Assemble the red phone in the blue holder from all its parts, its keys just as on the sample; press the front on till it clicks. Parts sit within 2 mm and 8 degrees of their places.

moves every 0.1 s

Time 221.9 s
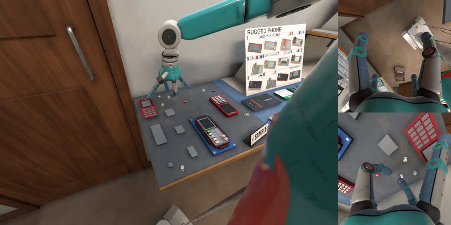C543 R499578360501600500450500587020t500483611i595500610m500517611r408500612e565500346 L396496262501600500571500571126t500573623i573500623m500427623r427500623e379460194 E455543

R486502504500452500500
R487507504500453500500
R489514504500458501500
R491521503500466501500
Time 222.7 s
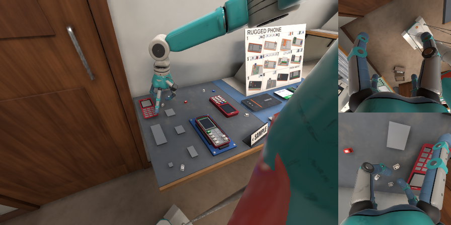C543 R492588363501600501403500523020t500483611i595500610m500517611r408500612e555504345 L396496262501600500571500571126t500573623i573500623m500427623r427500623e379460194 E455543

R501499499
hold
R500499499t500504500m500496500r496500496
R500504497t500501499i501500499m500499499r496500497
R500509496t500503500i502500498m500497500r496500496
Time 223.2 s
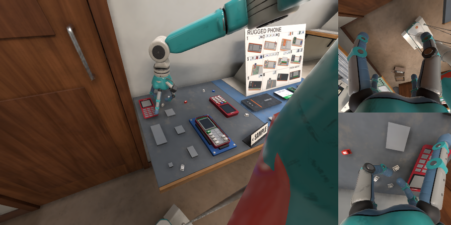C543 R492590362500600501403500523016t500485611i594500610m500515611r407500611e554505344 L396496262501600500571500571126t500573623i573500623m500427623r427500623e379460194 E455543

R500510496t500501500i501500499r497500497
R500509497m500499500r499500499
R500506498i502500498r499500499
R500504499i502500499m500499500r500500501
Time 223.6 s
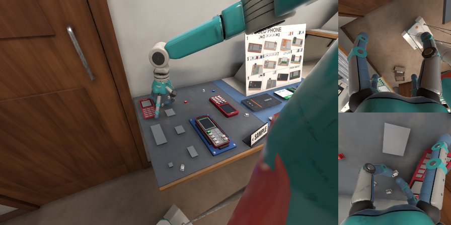C543 R491593361500600501403500523014t500486611i594500611m500514611r405500609e553507343 L396496262501600500571500571126t500573623i573500623m500427623r427500623e379460194 E455543

Ri502500498m500499500r499500500
Rr501500501
Rt500503500i502500498m500497500r500500499
Rt500505500m500495500r499500499
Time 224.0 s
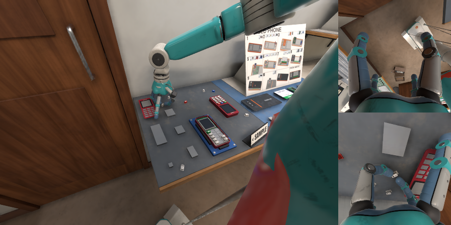C543 R491594361500600501403500523011t500488611i596500609m500512611r405500610e553508343 L396496262501600500571500571126t500573623i573500623m500427623r427500623e379460194 E455543

Rt500505500
Rt500505500m500495500
Rt500505500m500495500
Rt500505500m500495500
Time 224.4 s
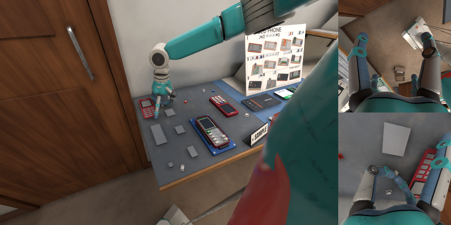C543 R491594361500600501403500523002t500493612i596500608m500508612r403500608e553508343 L396496262501600500571500571126t500573623i573500623m500427623r427500623e379460194 E455543

Rt500501499i499500501m500499499r501500501
Ri498500502r502500502
hold
Ri498500502r502500502
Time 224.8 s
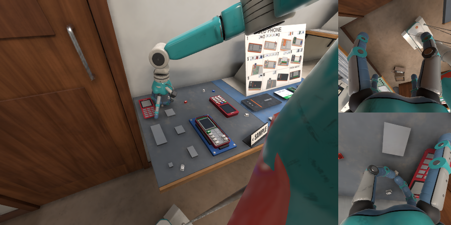C543 R491594361500600501403500523002t500493611i595500610m500508612r405500609e553507343 L396496262501600500571500571126t500573623i573500623m500427623r427500623e379460194 E455543

hold
hold
R501495500
R501490500
R501481499500499500500
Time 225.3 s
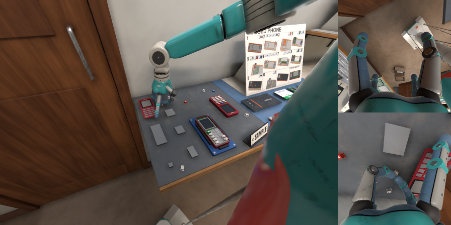C543 R492592361500600501403500523002t500493611i594500611m500508612r406500611e554507343 L396496262501600500571500571126t500573623i573500623m500427623r427500623e379460194 E455543

R503475497500496500500
R510479491500488501500e515482507
R519486483499478502500e523484505
R531493474499465502500
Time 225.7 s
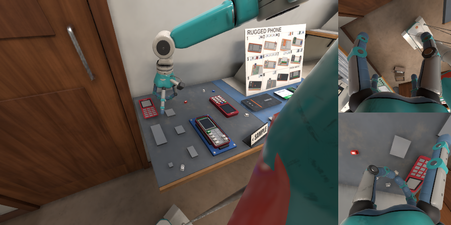C543 R496580355499600500400499504002t500493611i594500611m500508612r406500611e561496344 L397492259501600500570500571126t500573623i573500623m500427623r427500623e380456191 E455543

R540498466499454502500i501500499m500498499
R543499462498449502500
R543498462497448502500
R544499462496447502500
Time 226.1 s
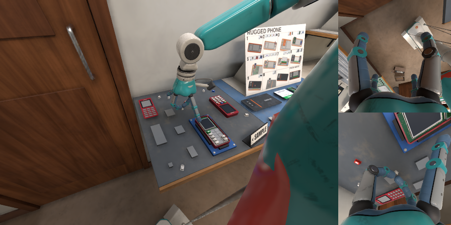C543 R511584343498600497418496444002t500493611i593500611m500508612r406500611e577493345 L396496262501600500571500571126t500573623i573500623m500427623r427500623e379460194 E455543

R544499462496447501500
R544499461496447500500
R542499462496448499500
R538499466497454498500
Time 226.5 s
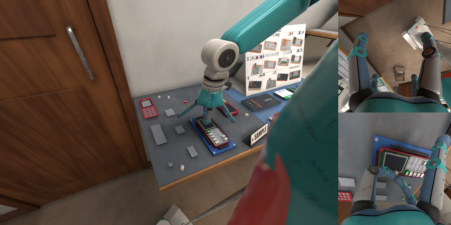C543 R533584324504599490493490401002t500493611i593500611m500508612r406500611e587487343 L396496262501600500571500571126t500573623i573500623m500427623r427500623e379460194 E455543

R532499472497461498500
R521501481498474499500
R511502490499487500500
R505502496500495500500
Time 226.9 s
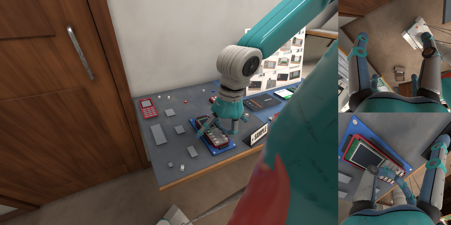C543 R542584315510599490534487407002t500493611i593500611m500508612r406500611e589486342 L396496262501600500571500571126t500573623i573500623m500427623r427500623e379460194 E455543

R501500499
hold
hold
R500502500
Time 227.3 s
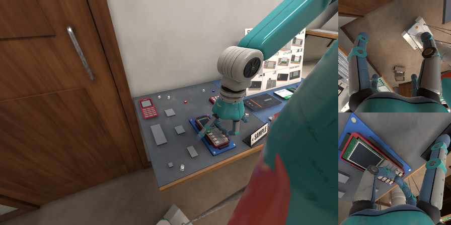C543 R543585315510599490535487407002t500493611i593500611m500508612r406500611e589486341 L396496262501600500571500571126t500573623i573500623m500427623r427500623e379460194 E455543

R501506500
R502507499e496502502
R501505499e495502502
R500503500e499503500
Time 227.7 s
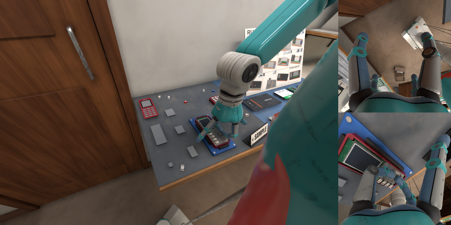C543 R543588315510599490535487407002t500493611i593500611m500508612r406500611e588488342 L396496262501600500571500571126t500573623i573500623m500427623r427500623e379460194 E455543

hold
R499500499
R498500499
R498499500
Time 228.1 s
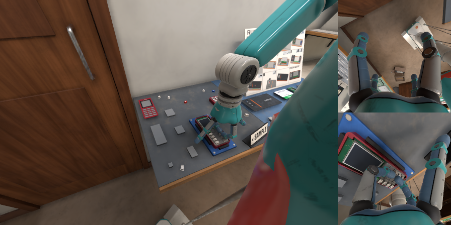C543 R542588315510599490535487407002t500493611i593500611m500508612r406500611e588489342 L396496262501600500571500571126t500573623i573500623m500427623r427500623e379460194 E455543

R498499502t500500499i501500499
Rt500500499m500499500
Rt500499500i501500500m500501500
Rt500498500m500502500
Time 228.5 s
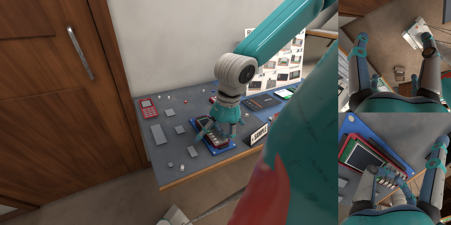C543 R542588316510599490535487407003t500492611i592500612m500508612r406500611e587489342 L396496262501600500571500571126t500573623i573500623m500427623r427500623e379460194 E455543

Rt500497501i501500499m500504500
Rt500497500i502500499m500503500r499500499
Ri502500498
Ri502500498r498500498
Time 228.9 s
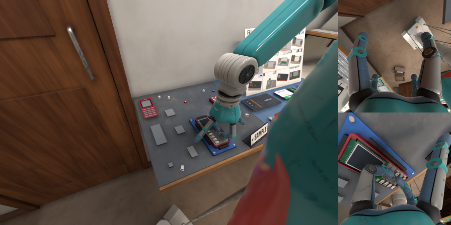C543 R542588316510599490535487407009t500489611i593500611m500512612r406500611e587489342 L396496262501600500571500571126t500573623i573500623m500427623r427500623e379460194 E455543

hold
Ri502500498r497500497
hold
Ri502500498r497500497
Ri502500498
R500498500i502500498
R497494502500503500500
R492490505500508500500
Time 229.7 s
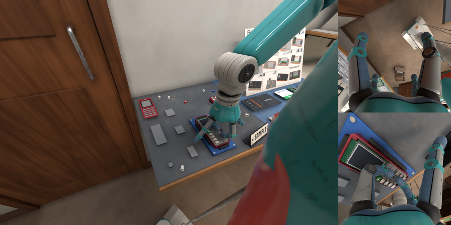C543 R541588316510599490533487407010t500489611i590500614m500512612r406500611e587488342 L396496262501600500571500571126t500573623i573500623m500427623r427500623e379460194 E455543

R481490513502519499500
R469491523503531499500t500498500m500502499
R458494529503541498500
R451497534503548497500t500498500m500502500
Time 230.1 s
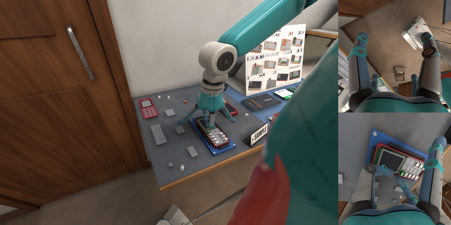C543 R528584325507599490490490401012t500487611i590500614m500513611r406500611e582490344 L396496262501600500571500571126t500573623i573500623m500427623r427500623e379460194 E455543

R449499535503550497500
R449499536503550497500
R449499535502550496500
R450498534501549496500
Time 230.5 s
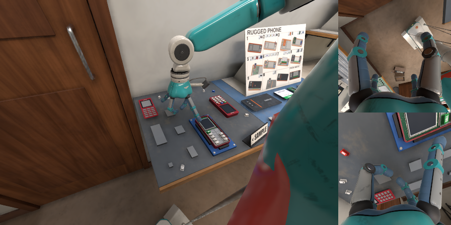C543 R508584340504599490430496429014t500487611i590500614m500514611r406500611e567498346 L396496262501600500571500571126t500573623i573500623m500427623r427500623e379460194 E455543

R456498531500544496500
R464499525500537497500e466508499
R477501516500524499500
R489502508501512499500
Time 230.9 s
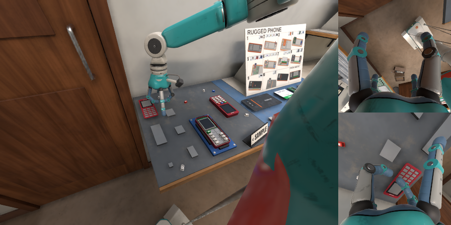C543 R490585352502599487401500486014t500486611i590500614m500514611r406500611e553502345 L396496262501600500571500571126t500573623i573500623m500427623r427500623e379460194 E455543

R497501503501504500500
hold
R501499500500500500500
hold
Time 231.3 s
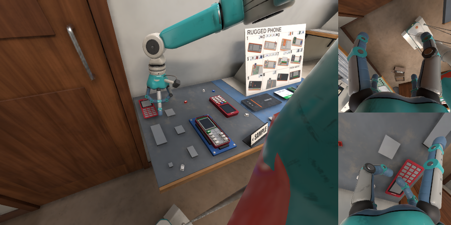C543 R488585353502599488401501490014t500486611i590500614m500514611r406500611e551502345 L396496262501600500571500571126t500573623i573500623m500427623r427500623e379460194 E455543

hold
R501503499
R501508499
R501510499
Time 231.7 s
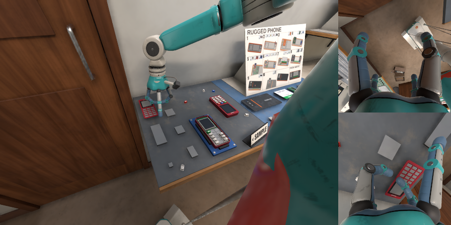C543 R489587353502599487401501490014t500486611i590500614m500514611r406500611e551504345 L396496262501600500571500571126t500573623i573500623m500427623r427500623e379460194 E455543

R500510500
R500508499
R501505499
Rr498500498
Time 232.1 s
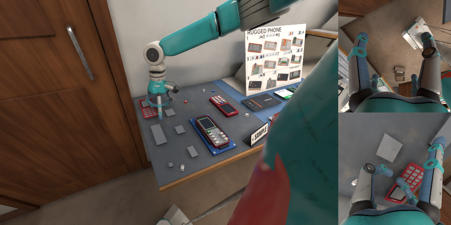C543 R488591353502599488401501490014t500486611i590500614m500514611r405500610e550506344 L396496262501600500571500571126t500573623i573500623m500427623r427500623e379460194 E455543

R501501500
R502501499r498500498
R503500497
R507500495r498500498
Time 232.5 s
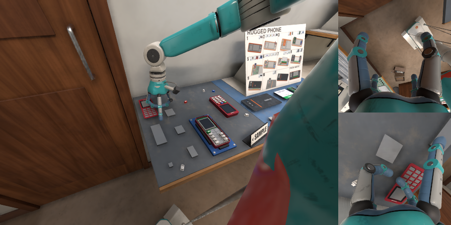C543 R489591353502599488401501489014t500486611i590500614m500514611r404500609e550506344 L396496262501600500571500571126t500573623i573500623m500427623r427500623e379460194 E455543

R510500492r497500497
R513500490r497500497
R516499488r499500498
R517499487r499500498
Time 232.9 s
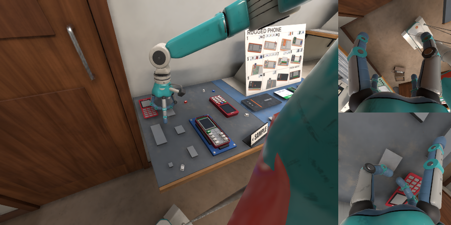C543 R493592350502599488401501489014t500486611i590500614m500514611r402500607e556505344 L396496262501600500571500571126t500573623i573500623m500427623r427500623e379460194 E455543

R516499487
R516499487r499500499
R516499487r500500499
R515500487
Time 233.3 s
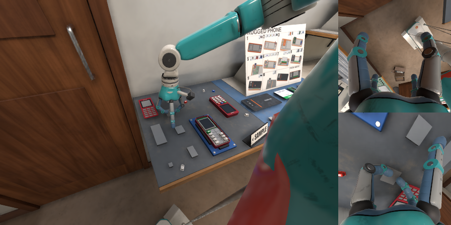C543 R501592344502599488401501489014t500486611i590500614m500514611r403500608e563504344 L396496262501600500571500571126t500573623i573500623m500427623r427500623e379460194 E455543

R515499487r500500499
R514499488r500500499
R512499491r500500498e509496500
R507500494r499500498e504496501
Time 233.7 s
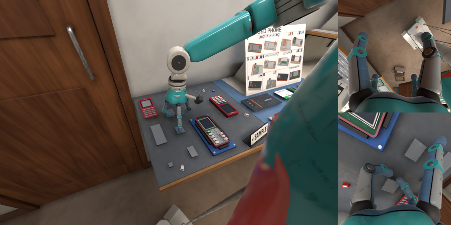C543 R506592339502599488401501489014t500486611i590500614m500514611r404500608e568503344 L396496262501600500571500571126t500573623i573500623m500427623r427500623e379460194 E455543

R504500497r499500497
R502499499r498500497
R501498499r497500496
R500494499r497500495
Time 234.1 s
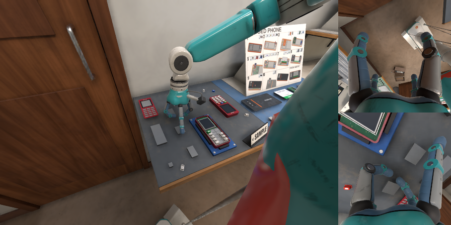C543 R507591338502599488401501489014t500486611i590500614m500514611r403500608e569502344 L396496262501600500571500571126t500573623i573500623m500427623r427500623e379460194 E455543

R500491500500501500500t500497500m500503500r496500495
R500490505501504500500r497500497
R500490511501509500500r498500498
R499492524503522500500r499500499
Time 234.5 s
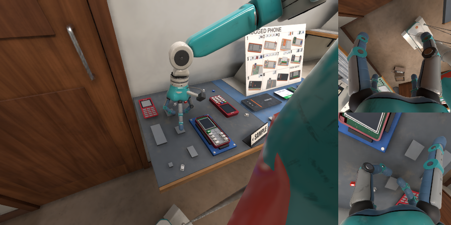C543 R507588340501599489400501496019t500484611i590500614m500516611r403500608e570500345 L396496262501600500571500571126t500573623i573500623m500427623r427500623e379460194 E455543

R498495537506533500500r499500500
R498497543507538499500
R499499541506537498500r501500500
R499501529505527498500
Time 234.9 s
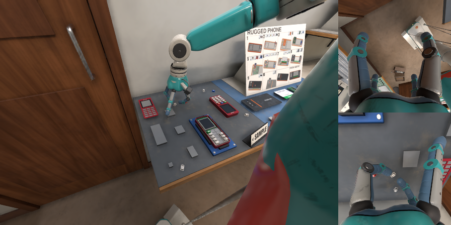C543 R507587358499600498412500548020t500484611i590500614m500516611r404500608e569500345 L396496262501600500571500571126t500573623i573500623m500427623r427500623e379460194 E455543

R499501515503514499500
R500500505501505499500
Rr499500500
hold
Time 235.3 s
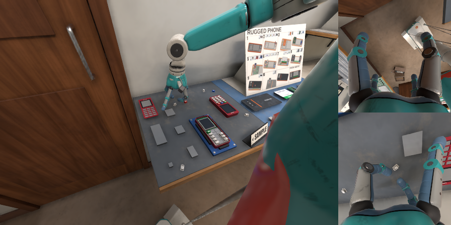C543 R506588362501600500420501559020t500484611i590500614m500517611r404500608e567501345 L396496262501600500571500571126t500573623i573500623m500427623r427500623e379460194 E455543

R501499500
R501500500t500504500i506500495m500496500
R500504498500501500500t500501500m500499499r501500501
R499509497t500503500m500497500
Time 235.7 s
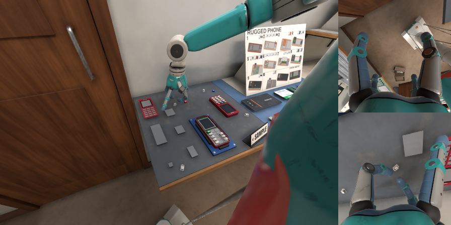C543 R506589362501600500420501560016t500486611i593500611m500515611r403500608e567502344 L396496262501600500571500571126t500573623i573500623m500427623r427500623e379460194 E455543

R499510498500501500500t500500499m500499499
R499509498i501500499r501500501
R500507499501501501500r501500500
R501504499
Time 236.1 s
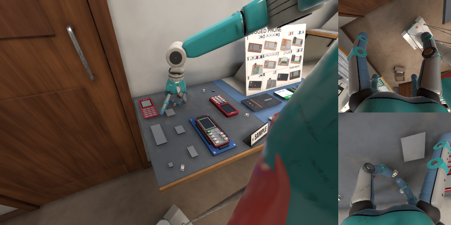C543 R506593362501600501421500561015t500486610i595500610m500514610r404500609e566504343 L396496262501600500571500571126t500573623i573500623m500427623r427500623e379460194 E455543

R501501500500500500500r501500500
Rt500501501i500500499
Rr498500498
Rt500502501i502500498m500498501r495500496
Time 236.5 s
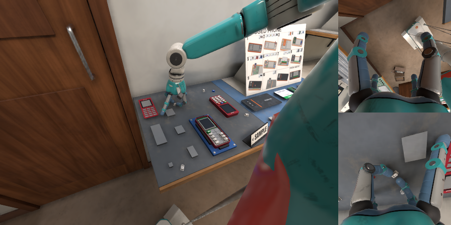C543 R506594362501600501421500561014t500486610i593500611m500514610r409500613e566505343 L396496262501600500571500571126t500573623i573500623m500427623r427500623e379460194 E455543

Rt500504501m500496501
Rt500505500
Rt500505500m500495500
Rt500505500m500495500
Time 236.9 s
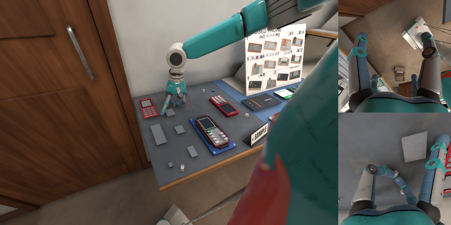C543 R506594362501600501421500561006t500491611i593500611m500510611r404500609e566505343 L396496262501600500571500571126t500573623i573500623m500427623r427500623e379460194 E455543

Rt500505500m500495500
Rt500501499m500499499
Rr501500500
Ri502500498
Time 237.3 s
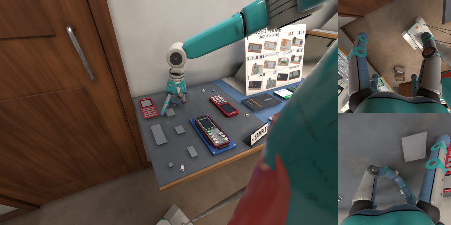C543 R506594362501600501421500561002t500493611i593500611m500509612r404500609e566505343 L396496262501600500571500571126t500573623i573500623m500427623r427500623e379460194 E455543

hold
Rr499500499
R501498499
R500495499i502500498
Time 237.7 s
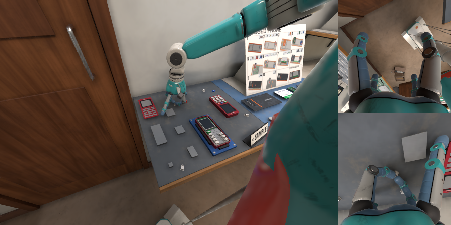C543 R506594362501600501420500561003t500493611i592500612m500509611r408500612e566505343 L396496262501600500571500571126t500573623i573500623m500427623r427500623e379460194 E455543

R500490499
R501481499500499500500
R502475498500497500500
R506479493500488501500
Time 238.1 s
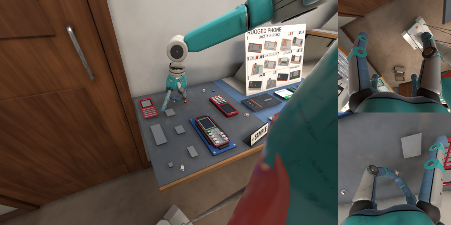C543 R506587361501600501419500559003t500493611i591500613m500509611r408500612e568501345 L396496262501600500571500571126t500573623i573500623m500427623r427500623e379460194 E455543

R511487486500477502500e515485502
R519494478500464502500e521484500
R523497473500454502500e523486498
R526499469499449503500e523486497
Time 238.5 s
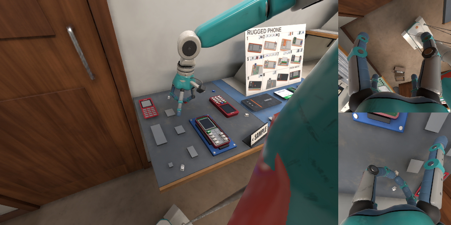C543 R513584353498600500401498511003t500493611i591500613m500509611r408500612e577495345 L396496262501600500571500571126t500573623i573500623m500427623r427500623e379460194 E455543

R526499469498448503500
R526498469498447502500
R526499469498446502500m500498499
R526499470497447501500
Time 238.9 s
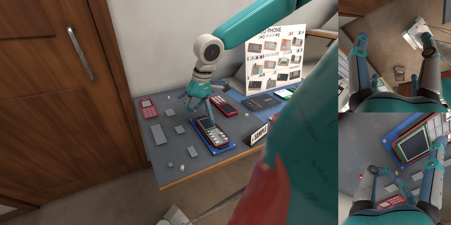C543 R524584339497600494423494436002t500493611i591500613m500509611r408500612e585489343 L396496262501600500571500571126t500573623i573500623m500427623r427500623e379460194 E455543

R526499469497447500500
R525499469497447500500
R525499470497448500500
R523499472497453499500
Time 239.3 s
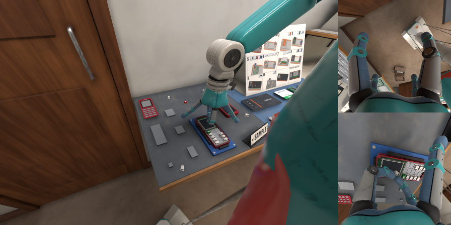C543 R536584325504599489493490401002t500493611i591500613m500508611r408500612e588485342 L396496262501600500571500571126t500573623i573500623m500427623r427500623e379460194 E455543

R519499477497461499500
R513500485498474499500
R507502492499486499500
hold
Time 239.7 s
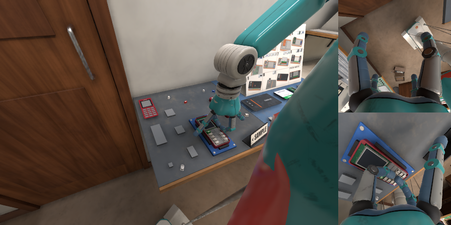C543 R541584318510599489534486407002t500493611i591500613m500508611r408500612e588486342 L396496262501600500571500571126t500573623i573500623m500427623r427500623e379460194 E455543

R501500499
hold
hold
R500503499501500500500
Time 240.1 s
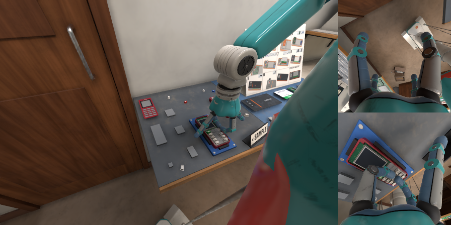C543 R542585318511599489535486407002t500493611i591500613m500508611r408500612e588486342 L396496262501600500571500571126t500573623i573500623m500427623r427500623e379460194 E455543

R500506499
R501506499
R502505499
R501503499
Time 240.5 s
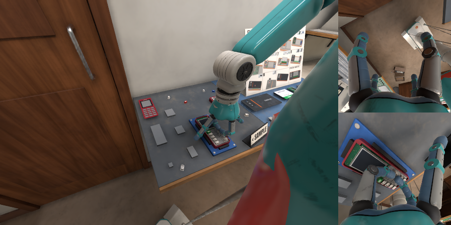C543 R542588318511599490535487407002t500493611i591500613m500508611r408500612e588488342 L396496262501600500571500571126t500573623i573500623m500427623r427500623e379460194 E455543

R500502500
R499500500
R498499499
R497499500
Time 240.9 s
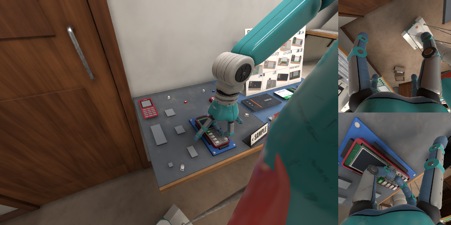C543 R541588318511599490535487407003t500493611i591500613m500508611r408500612e587489342 L396496262501600500571500571126t500573623i573500623m500427623r427500623e379460194 E455543

R498499502i503500498m500499499r498500498
Ri501500499m500499500r499500499
Rt500499500i499500500m500501500r499500500
Rt500497500i499500501m500502500r499500499
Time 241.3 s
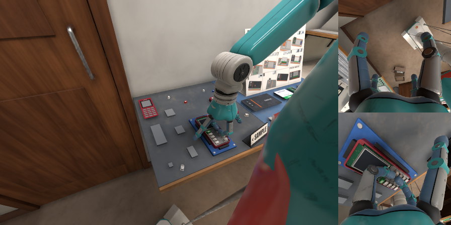C543 R541588318511599490535487407003t500492611i591500613m500509611r409500613e587489342 L396496262501600500571500571126t500573623i573500623m500427623r427500623e379460194 E455543

Rm500503500
Rt500497500i503500498m500502500r498500498
Ri503500497r497500497
Ri504500497r496500497
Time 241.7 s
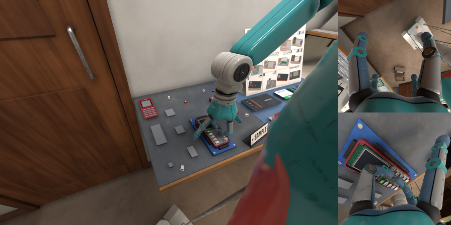C543 R541588318511599490535487407008t500489611i593500612m500511611r407500611e587489342 L396496262501600500571500571126t500573623i573500623m500427623r427500623e379460194 E455543

hold
hold
R499495503500500501500i503500497
R496491509500499501500i503500497
R489490522501498502500i503500497
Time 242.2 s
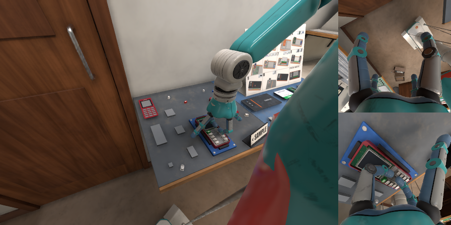C543 R540587320510599490536487407009t500489611i594500611m500511611r404500609e587487342 L396496262501600500571500571126t500573623i573500623m500427623r427500623e379460194 E455543

R482492535502498503500t500496500m500504500e491490506
R476495547503498504500t500494500m500506500e487492507
R473498554503497505500t500495500
R472499556503497505500
